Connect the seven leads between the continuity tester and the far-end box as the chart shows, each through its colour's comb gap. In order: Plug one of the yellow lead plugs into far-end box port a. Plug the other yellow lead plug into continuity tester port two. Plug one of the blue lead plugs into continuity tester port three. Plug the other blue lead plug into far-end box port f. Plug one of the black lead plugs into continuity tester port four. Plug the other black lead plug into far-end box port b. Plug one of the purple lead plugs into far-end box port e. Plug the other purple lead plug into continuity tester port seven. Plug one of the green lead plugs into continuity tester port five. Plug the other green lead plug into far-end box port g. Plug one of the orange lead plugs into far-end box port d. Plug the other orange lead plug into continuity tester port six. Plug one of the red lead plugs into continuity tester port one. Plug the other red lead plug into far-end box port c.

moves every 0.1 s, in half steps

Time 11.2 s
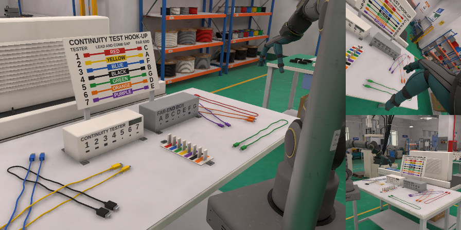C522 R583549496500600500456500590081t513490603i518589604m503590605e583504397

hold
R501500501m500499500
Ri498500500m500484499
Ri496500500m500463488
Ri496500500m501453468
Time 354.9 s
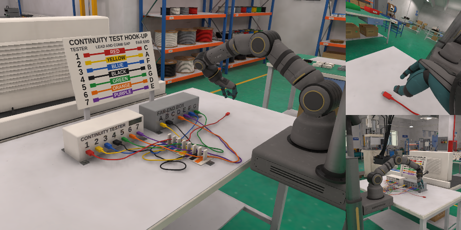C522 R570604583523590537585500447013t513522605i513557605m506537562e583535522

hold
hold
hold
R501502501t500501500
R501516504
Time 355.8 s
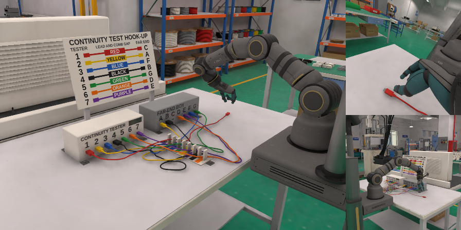C522 R570611584523590537585500447012t513522605i513557605m506537562e583539524

R501588518e500558533
R501574513e500550527
R501556507
R501532501
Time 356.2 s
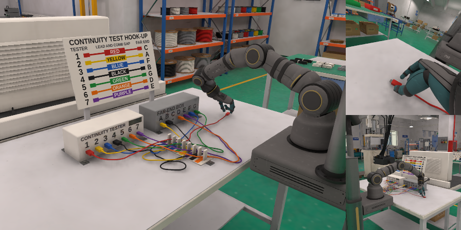C522 R570624586523590537585500447012t513523605i513557605m506537562e582548529

hold
R500506500
R500502500
hold
Ri500499500
Rt499505500i500495500
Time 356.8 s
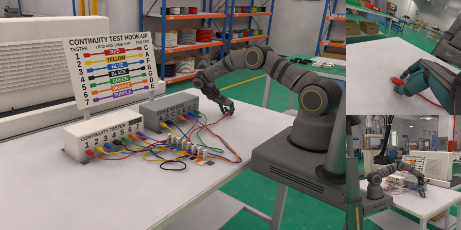C522 R570626586523590537585500447011t513523605i513556605m506537562e582549529

hold
Ri500494500
Rt500506500i501494500
Ri501494500
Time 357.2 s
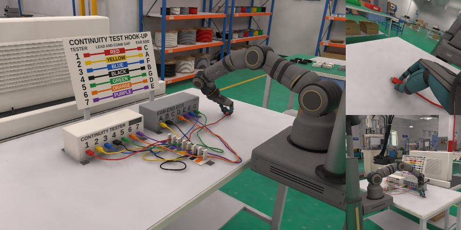C522 R570625586523590537585500447004t514527605i513550606m506537562e582549529

Rt499502500i500498500
Rt500509497i501491497m500500499
Rt501517493i503484493m500500497
Rt501522490i504479490
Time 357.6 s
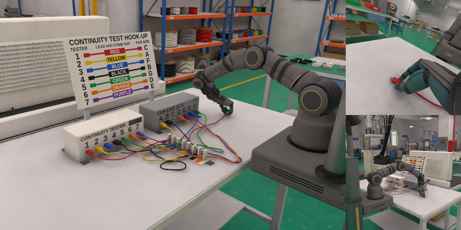C522 R570626586523590537585500447002t514528605i514548605m506537560e582549529

Rm500500497
Rt501522491i503479490m500500497
hold
Rm500500497
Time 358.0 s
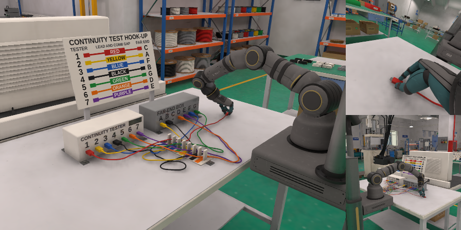C522 R570626586523590537585500447001t514529604i514548605m506537557e582549529

hold
hold
R503486494500492500500t502522491m500500498
R506470486500484500500
R508452471500470500500t502519493i502482492m500501498
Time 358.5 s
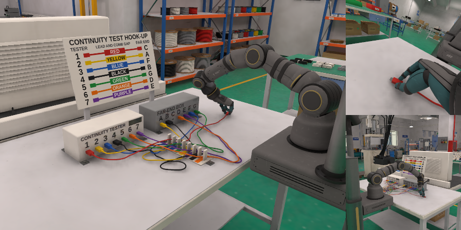C522 R570625586522590538586500449001t513529604i514548605m506537555e583546528

R512442454497456500500t502512496i501488495
R510450431497440500500t502510497i500490496m500501499
R508462414497430500500t502512496i499487495
R503476400497422500500t502515495i501485494
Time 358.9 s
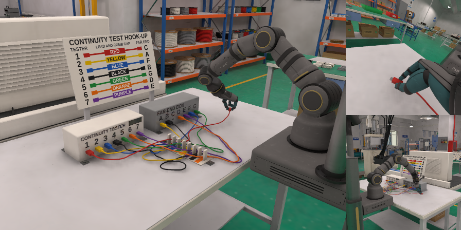C522 R571617577510590542597500476002t514529604i514549605m506538553e587529520

R499484395496420498500t502517494i502483493
R488488395496422498500t502519493i503481492
R473492397496428498500t503521492i504479491
R455494403496436498500i504478490
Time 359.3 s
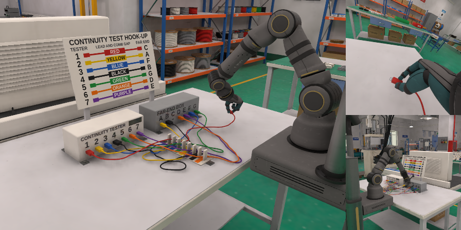C522 R569614561492591541598500518002t513529604i517549606m506538553e594516507

R440496411497444500500
R429496419497452500500
R421498423500458500500
R418498426500460500500
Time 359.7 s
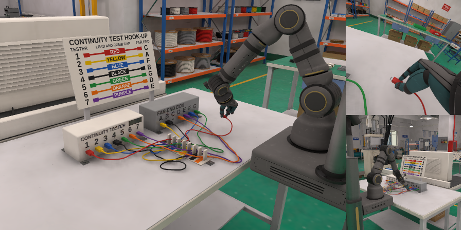C522 R558614547481591537589500545002t514529604i514549605m506538553e594513500

R415498428500462500500t502515495i502485494
R412500437500466500500t501510497i501490496
R406502448497470500500
R401504463499478501500
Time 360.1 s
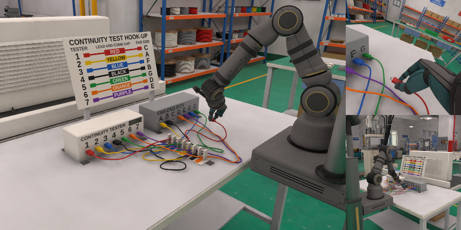C522 R545614536475591533579500561003t514528605i513549605m506538553e590515498

R398504480499484501500
R396506493500490500500
R398508504500494500500
R407516514t502513496i502487496
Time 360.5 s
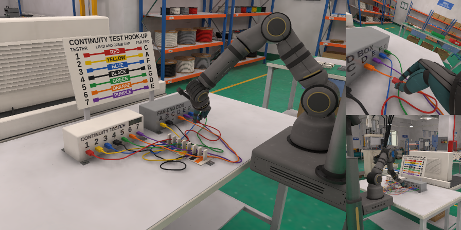C522 R530614534473591530574500567003t514528605i513549605m506538553e582521500

R421520526t502515495i503485495
R442524531t502517494i503483494
R459520529500498503500t502519493i503481492
R476514522t502521492i503479490
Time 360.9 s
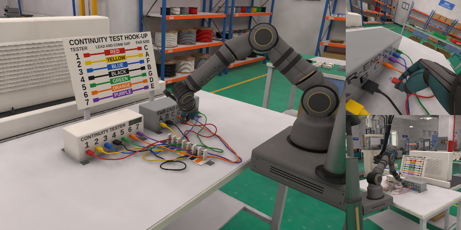C522 R518618537473591530574500567002t514529605i514549606m506538553e575529502

Rt502518493i502481491
R497502506t502512496i500487495
Rt502510497i500490496
hold
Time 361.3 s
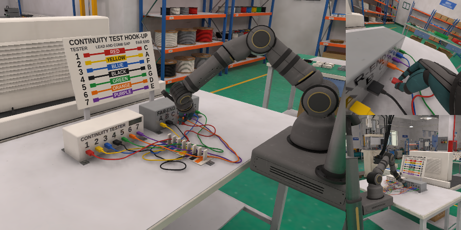C522 R516619539472591530573500568002t514529605i514549606m506538553e574530503

Rt502510497
hold
hold
hold
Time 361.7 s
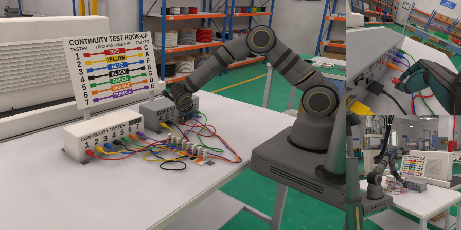C522 R516619539472591530573500568003t514528605i513549606m506538553e574530503

hold
hold
hold
hold
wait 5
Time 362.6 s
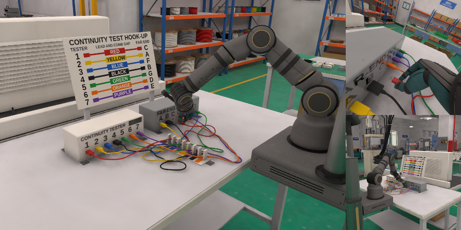C522 R516619539472591530573500568003t514528605i513549606m506538553e574530503

hold
hold
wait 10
Rt500510497
hold
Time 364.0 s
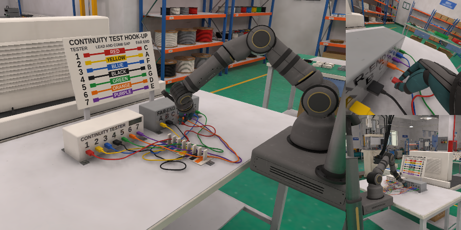C522 R516619539472591530573500568003t515528605i513549605m506538553e574530503

hold
hold
hold
hold
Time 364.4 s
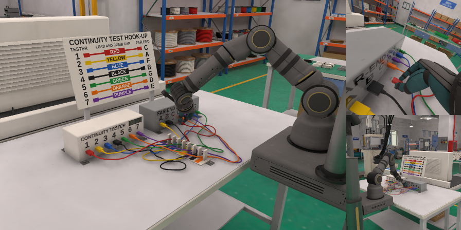C522 R516619539472591530573500568003t514528605i513549605m506538553e574530503

hold
hold
hold
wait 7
R494500511503494500500
